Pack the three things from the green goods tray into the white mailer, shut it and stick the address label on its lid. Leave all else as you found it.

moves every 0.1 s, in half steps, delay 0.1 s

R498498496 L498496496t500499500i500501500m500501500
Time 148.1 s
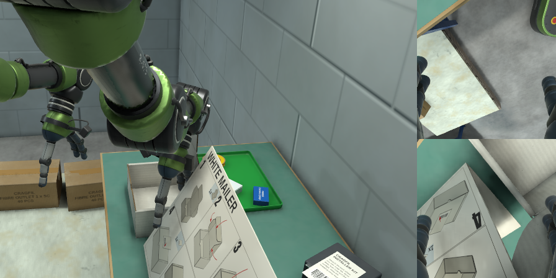C528 R489660471500600500538500592126t500425646i512574647m488574647e481575406 L418660505500600500462500408126t500575645i512426647m488426647e394574445

R496496502506498500500 Lt500491500i500509500m500509500
R493492513513494498500 Lt500488500i500512500m500512500
R487482529528486494500 Lt500489500i500511500m500511500
R478468543544476489500 Lt500489500i500511500m500511500
R473448552555464483500 L504502493501506499500t500489500i500511500m500511500
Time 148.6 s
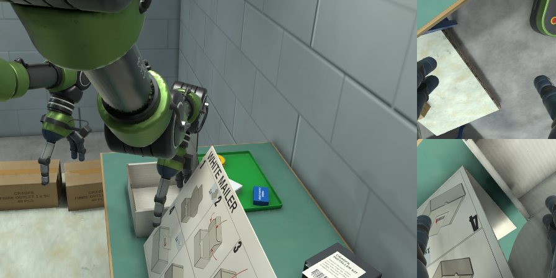C528 R488659473501600506536494593126t500425646i512574647m488574647e480577404 L418660505500600500462500408109t500564646i512438647m488438647e394574446

R472428553560454477500 L511508488506514497500t500489500i500511500m500511500
R477408553557444472500 L524518481510532493500t500489500i500511500m500511500
R486390550551436466500 L539526471515550490500t500489500i500511500m500511500
R500374547541430459500 L551530458518568487500t500489500i500511500m500511500
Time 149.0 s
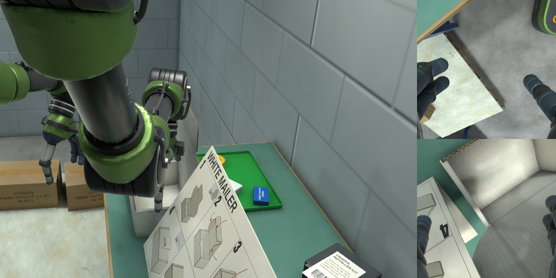C528 R484649483506593537512463592126t500425646i512574647m488574647e475587392 L420661504501600502456502410083t500551646i512450647m488450647e394575443

R515362542530428454500 L558528445520578488500t500489500i500511500m500511500
R539360537517430453500 L559520432521586490500t500489500i500512500m500512500
R563364532505434455500 L559508421518588492500t500488500i500512500m500512500
R591382526492442456500 L557496408517590494500t500496499i500503499m500503499
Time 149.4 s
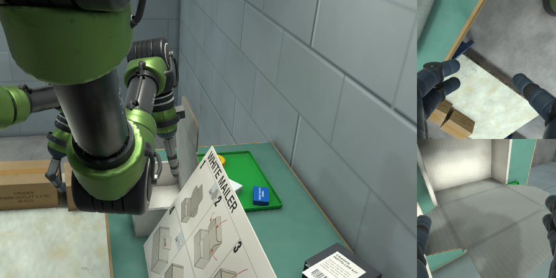C528 R485628491507582557467448579126t500425646i512574647m488574647e472589388 L429666497510599509425514436057t500538646i512464647m488464647e395585430

R615404518482452461500 L556486401517592497500t500487497i500510498m500510498
R635430509475464465500 L554480394516592498500t500496499i500503499m500503499
R647452496468474470500 L552474393516592501500t500489498i500509499m500509499
R652466485461482474500 L552470390516592501500t500503501i500499501m500499501
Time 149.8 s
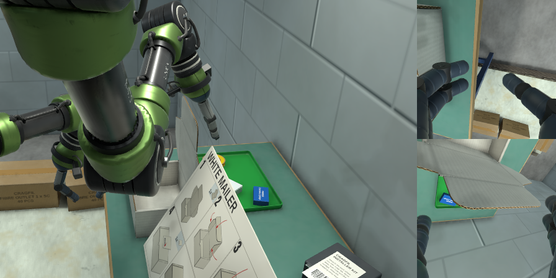C528 R502611495509584554435464567126t500425646i512574647m488574647e476585395 L438665482518598511404520482036t500526644i512473646m488473646e391594412

R651474475454488476500 L552468390517592502500
R632480471454492481500 L552466390517592505500
R603484473461494485500 L555464390516590510500
R566488480474498492500 L555462390514588511500
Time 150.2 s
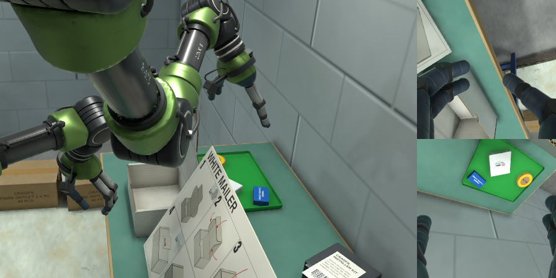C528 R526607492516592534426489566126t500425646i512574647m488574647e485577403 L447660465522597509407518533038t500528645i512473646m488473646e385598398

R534492488 L555462393516584512500
L547466407514574511500
R501498496499500499500 L535474428512558508500
L521482454507536504500
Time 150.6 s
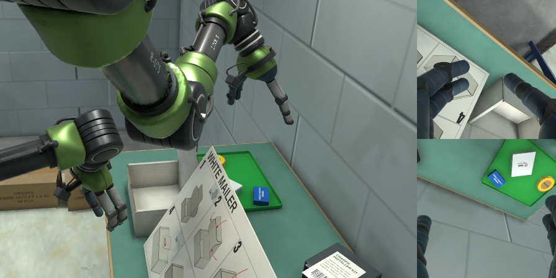C528 R535606490519595524425499566126t500425646i512574647m488574647e488573407 L456654448519598508432507573039t500529645i512472647m488472647e381600391

L509490476503518503500
hold
L500500497500502500500
hold
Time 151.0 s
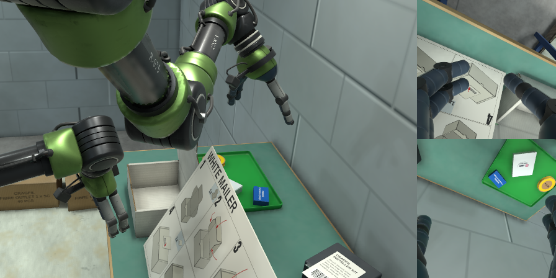C528 R535606490520595524425499566126t500425646i512574647m488574647e488573407 L459652442518598508445503583039t500529645i512472647m488472647e380600389

hold
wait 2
R497498497 L497498497
R496496496
hold
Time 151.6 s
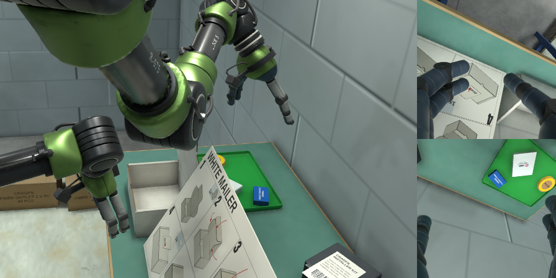C528 R535606490520595524425499566126t500425646i512574647m488574647e488573407 L459652442518598508445503583039t500529645i512472647m488472647e379600389

L498498496
hold
hold
L499498499
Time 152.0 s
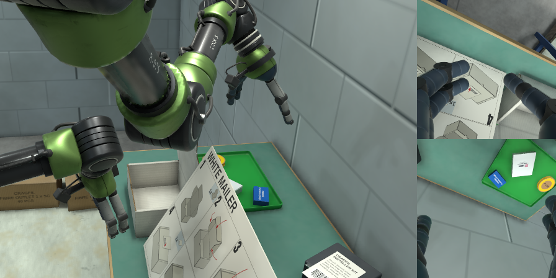C528 R535605489520595524425499566126t500425646i512574647m488574647e488573406 L459652442518598508445503583039t500529645i512472647m488472647e379600389

B501501500
B507505499
B517513496
B529522494
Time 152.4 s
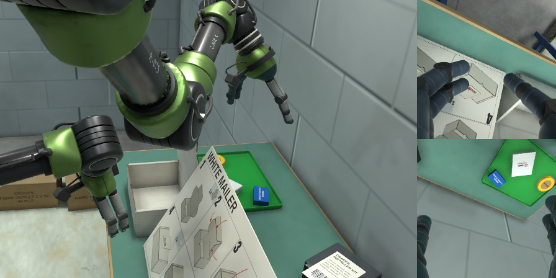C528 R535605490520595524425499566126t500425646i512574647m488574647e488573408 L459652443518598509445503584039t500529645i512472647m488472647e379600390

B539529492
B547534491
B550537490
B550537490
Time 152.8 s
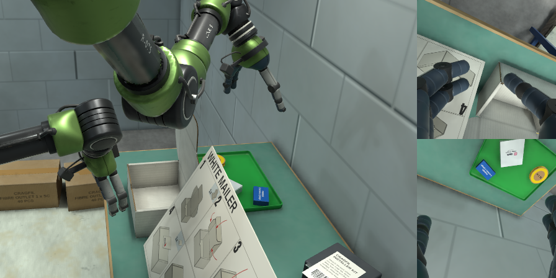C528 R533605508520595523426499568126t500425646i512574647m488574647e485573424 L456652463518598508447503585039t500529645i512472647m488472647e376600408

B546534490
B539529492
R501496487 B529522494
B518514496
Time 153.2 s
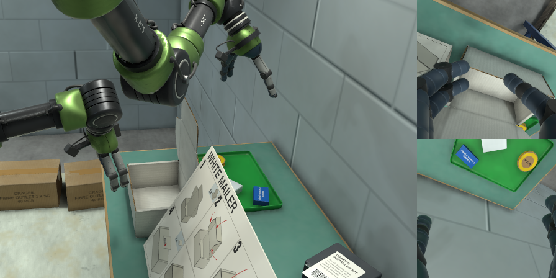C528 R531606528521595522428499569126t500425646i512574647m488574647e481573444 L454652484518598507449504586039t500529645i512472647m488472647e372600432

B509506498
B508503499
B515505498
B526508496
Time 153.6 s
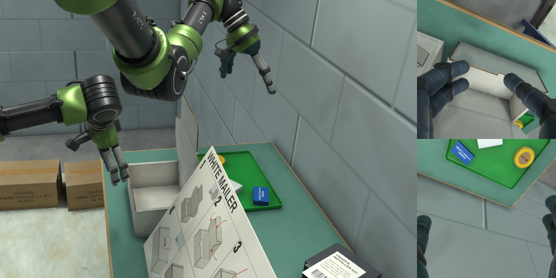C528 R532605531521595523429499570126t500425646i512574647m488574647e480574450 L454652488519598507450503587039t500529645i512472647m488472647e371600439

B536511495
B544514494
B549517493
B552517492
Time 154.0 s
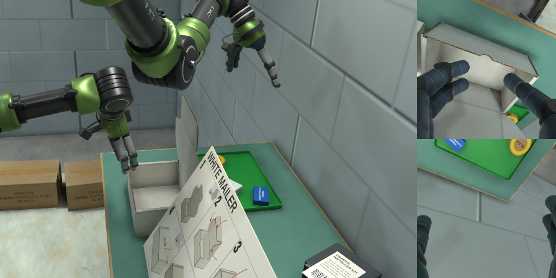C528 R537606545521595522430499571126t500425646i512574647m488574647e483573464 L458652504519598507451503587039t500529645i512472647m488472647e374600454

B552517492
B550516492
B546514493
B540512494
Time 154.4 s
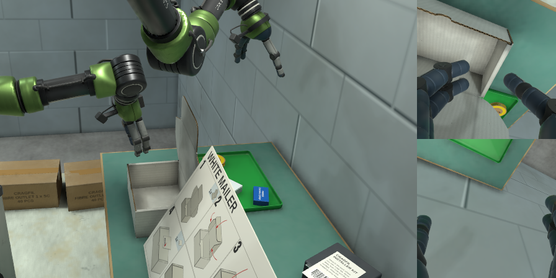C528 R543606564522595522431499573126t500425646i512574647m488574647e488573484 L463652525519598506453503588039t500529645i512472647m488472647e378600476

B532510495
B522508497
B512504498
hold
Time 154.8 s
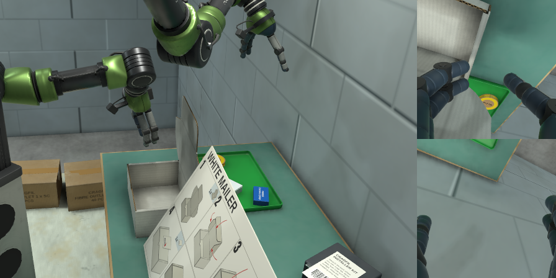C528 R547606576522595521432499573126t500425646i512574647m488574647e491573497 L467652537519598506454503589039t500529645i512472647m488472647e381600491

hold
hold
hold
hold
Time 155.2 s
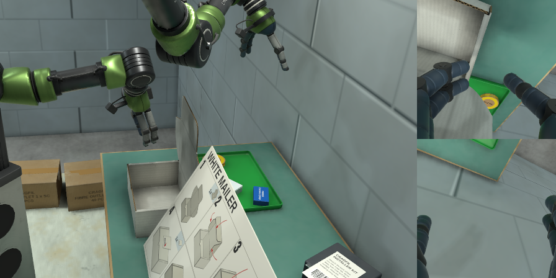C528 R547605574522595522432499573126t500425646i512574647m488574647e491573497 L467652535519598506454503589039t500529645i512472647m488472647e381600492

hold
hold
hold
hold
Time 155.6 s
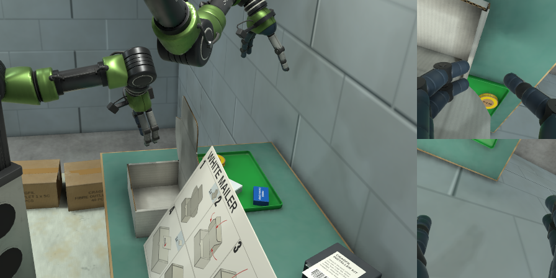C528 R547606576522595521432499573126t500425646i512574647m488574647e492573498 L467652537519598506454503589039t500529645i512472647m488472647e382600492

hold
hold
hold
L500502500500502500500i500501500m500501500
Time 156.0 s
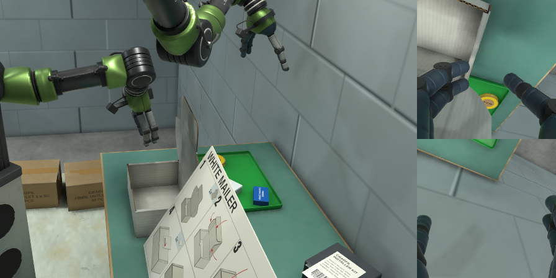C528 R547605575522595522432499573126t500425646i512574647m488574647e492573498 L467652536519598506454503589039t500529645i512472647m488472647e382600492

L502510494501508498500t500496500i500505500m500505500
L507524485504516495500
L511546476508528493500t500496500i500505500m500505500
L515564471509536492500t500499500i500501500m500501500
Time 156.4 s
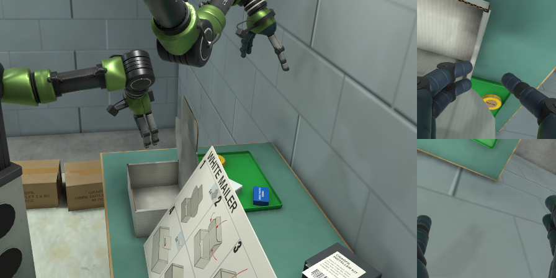C528 R547606575522595522432499573126t500425646i512574647m488574647e492573498 L468653536520598506458503590033t500526645i512476647m488476647e381600492

L512576474508534493500t500495499i500504499m500504499
L509578482505524494500t500498500i500501500m500501500
L506570489t500495499i500505499m500505499
L502560494t500500501i500500501m500500501
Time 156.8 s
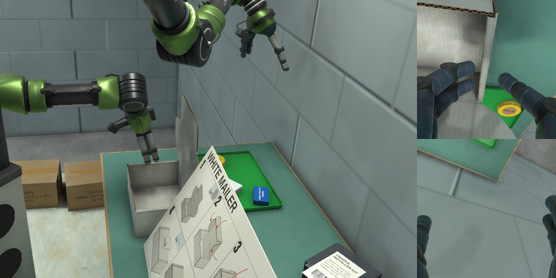C528 R547605575522595522432499573126t500425646i512574647m488574647e492573498 L470666532524597506475500597026t500522645i512479646m488479646e378601490

L500544497t500496499i500504499m500504499
L497530498t500501501i500498501m500498501
L497516498
hold
